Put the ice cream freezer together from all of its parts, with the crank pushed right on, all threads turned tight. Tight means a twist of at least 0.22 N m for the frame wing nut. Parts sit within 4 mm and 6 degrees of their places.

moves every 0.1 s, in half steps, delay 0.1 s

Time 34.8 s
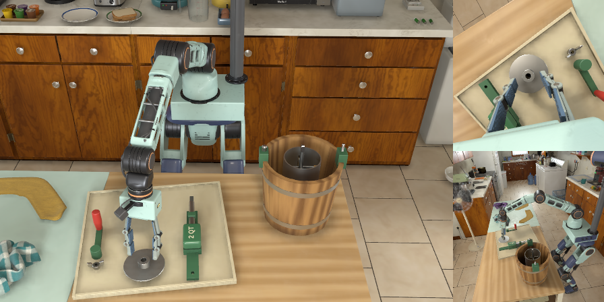C537 R446759482496599483402500522060e463661575

R498522496
hold
hold
R500500500500502500460
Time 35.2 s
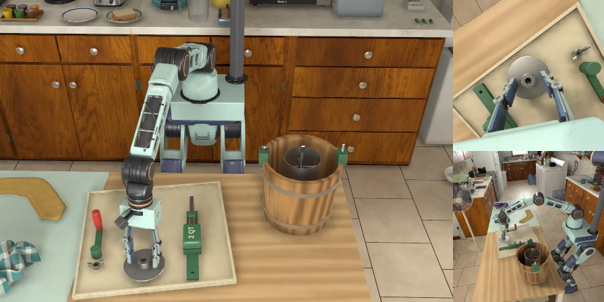C537 R445764481496598483402500522060e463664573

R500502500500502500460
R500500500500500500460
R500498500500500500460
R500500500500500500461
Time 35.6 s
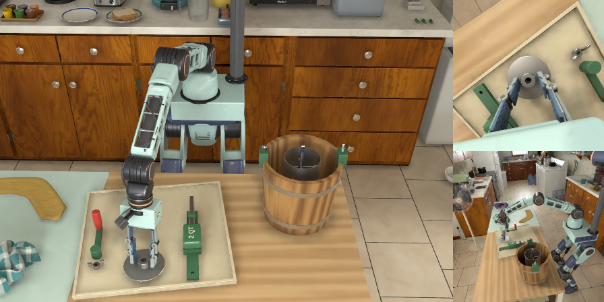C537 R445764481496598483403500522039e463665573

R500500500
hold
hold
R501468501
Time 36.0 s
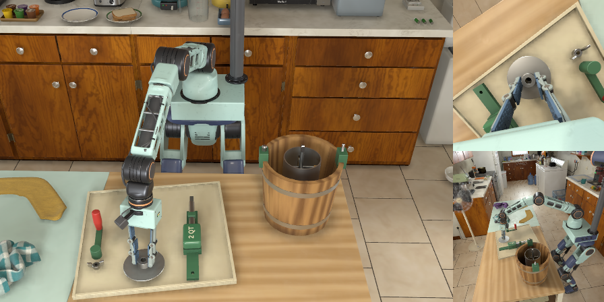C537 R445764481496598483403500522033e463664573

R506434503500498500500
R517406508500494500500
R530402515500490500500
R545408523501486501500
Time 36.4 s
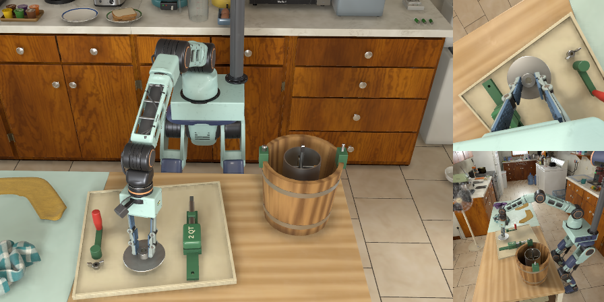C537 R447752482496598483402500520033e464658576

R556414531503482500500
R565420533503480500500
R568428536503480500500
R573434539503480500500
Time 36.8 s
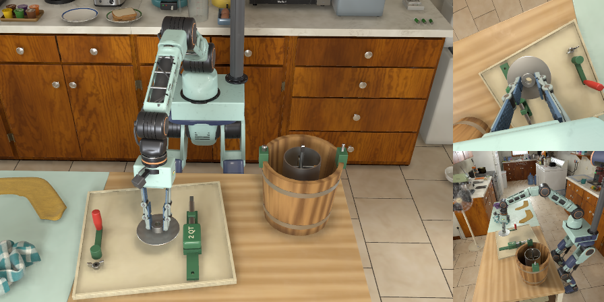C537 R459733488498598483400499508033e469644585

R578436540501480499500
R579440541501480499500
R581444543503480500500
R583448543503480500500
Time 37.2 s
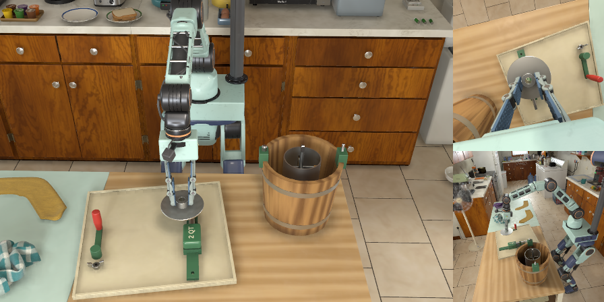C537 R475719497501599483400499492033e474633594

R582452544501480499500
R585454544501480499500
R586454545500480500500
R588458547500480500500
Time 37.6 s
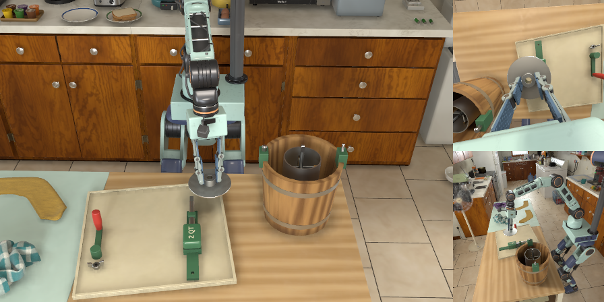C537 R494708507503599484403500477033e480626603

R589460548501480499500
R586462545501480499500
R588466547501480499500
R592468548500480500500
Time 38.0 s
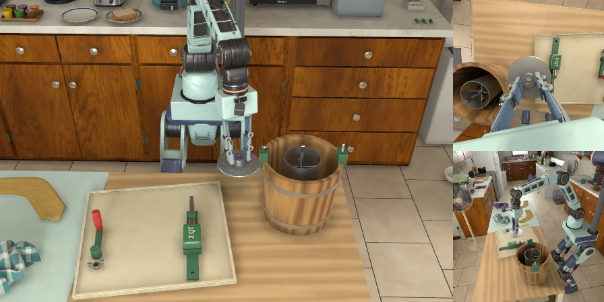C537 R513700517505599485407500462033e484622610

R592472548500480500500
R592476548501478499500
R593480550501478499500
R595488551500482500500
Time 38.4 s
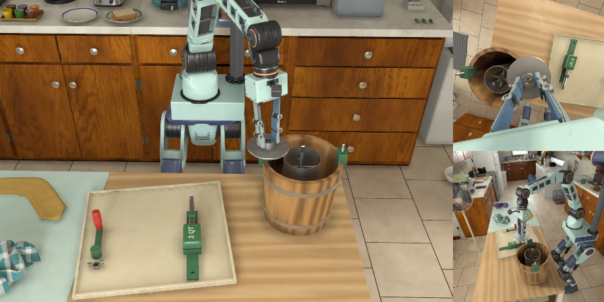C537 R533693527508599486414499448033e489620615

R591498550499484499500
R576516542500488497500
R559530531501494499500
R533526517
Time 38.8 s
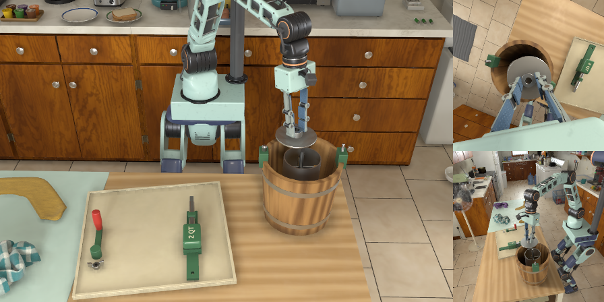C537 R553693538510599487421499438033e494620617

R511512505
R501502501
hold
R500500500500498500500
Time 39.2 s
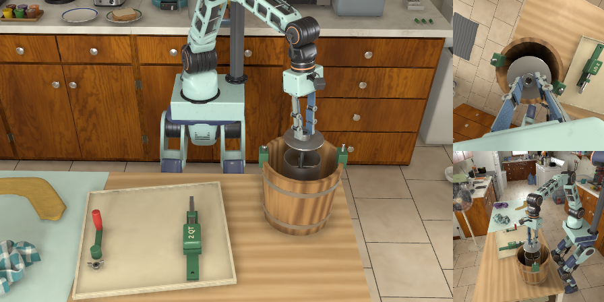C537 R557697540510599487422500438033e496620617

hold
hold
hold
R501508501499500501500
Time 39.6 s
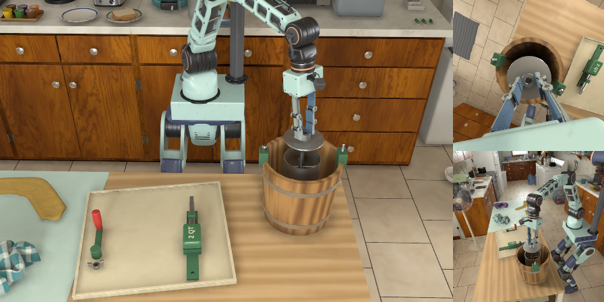C537 R557697540510599488422500437033e496620617

R504516501
R504520501497500500500
R501518499
R500516500
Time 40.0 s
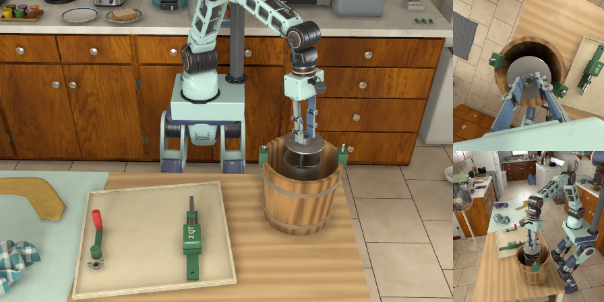C537 R558701540509599486422499437033e496620617

R500518500
R500522500
R500524500
R499524501
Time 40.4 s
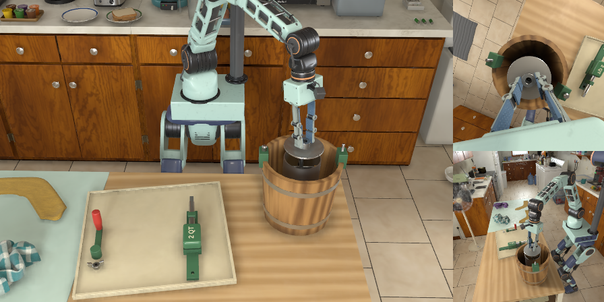C537 R558705540510599486422499437033e496621616

R500524500
R500524500
R500524500
R500524500
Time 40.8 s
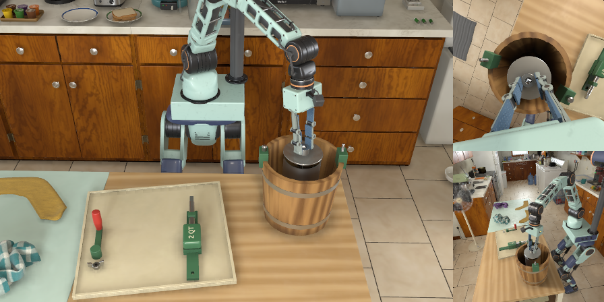C537 R558711540510599486422499437033e497621615

R499522501
R500512500
hold
R500502500
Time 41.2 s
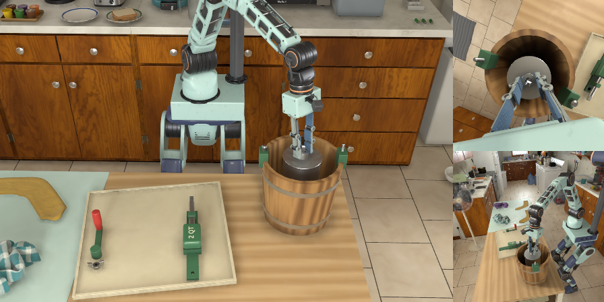C537 R558714540510599486422499437033e497622615

hold
R500502500500500503519
hold
R500502500500500500500
R500500500
hold
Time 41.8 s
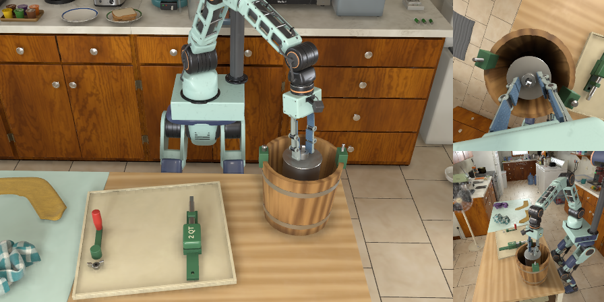C537 R558715540509599486422499437050e497622614

hold
R500494500
R497470503
R492440506
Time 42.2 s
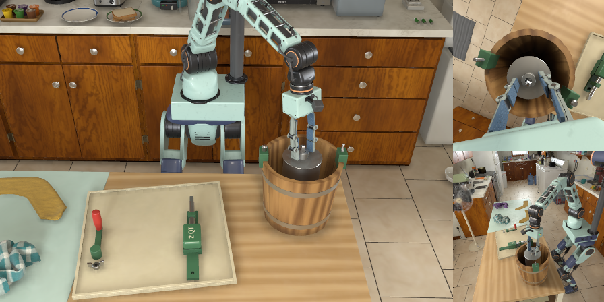C537 R558713541509599486422499437052e497622615

R480422503500502500500
R466422495501504501528
R441450481504510501500
R418482464506516500500
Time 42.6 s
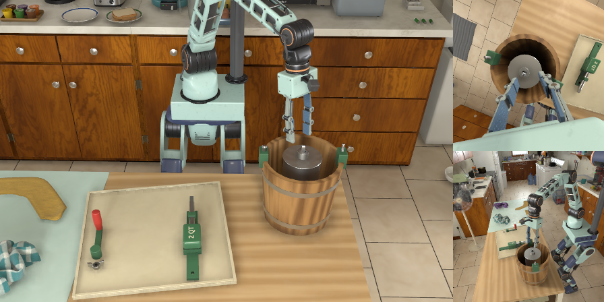C537 R552698540509599486421499439056e494619619

R407510456506518500500
R408526455507518501500
R411538457506518503500
R412542456504518501500
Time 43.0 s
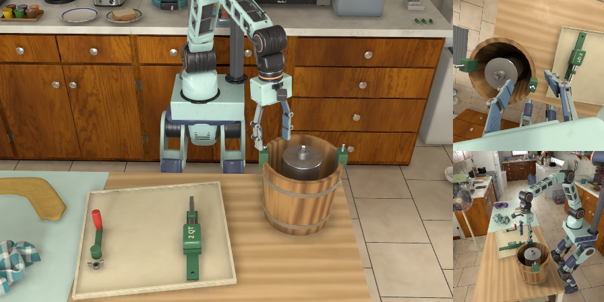C537 R532700531507599490413501450080e489619616

R412546459504520501500
R414552457506520503500
R417554457506520503500
R420556460504520501500
